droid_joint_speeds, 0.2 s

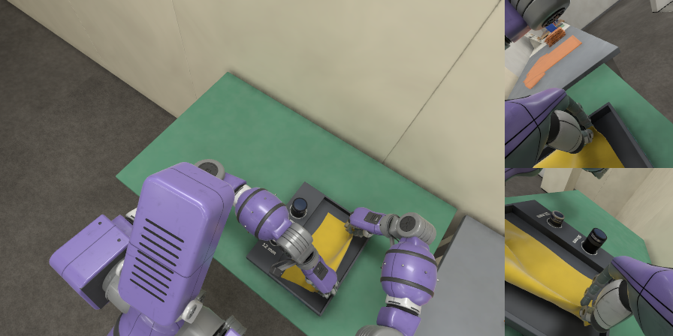R joints 113 49 -76 68 117 -82 -74, 578 -249 53, 0 0 -100, 1 100 0, 0, tips 17 43 122, 21 56 124, 4 43 124, -12 47 121. L joints 112 -2 -84 96 74 -61 7, 373 -237 49, 1 0 -100, 0 100 0, 0, tips 16 -58 119, 20 -69 125, 4 -70 124, -13 -67 121. Torso joints 307. Base. Camera 164 -185 1041, 36 29 -89, 61 -79 -1

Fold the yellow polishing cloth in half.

[0.18, -0.06, 0.08, 0.18, -0.02, -0.10, 0.35, 1.00, 0.000, 0.000, 0.000, 0.000, 0.000, 0.000, 0.000, 0.000, 0.000, 0.000, 0.000, 0.000, 0.18, 0.27, 0.21, 0.34, 0.21, -0.20, 0.06, 1.00, 0.000, 0.000, 0.000, 0.000, 0.000, 0.000, 0.000, 0.000, 0.000, 0.000, 0.000, 0.000, 0.000, 0.000, 0.000, 0.00]
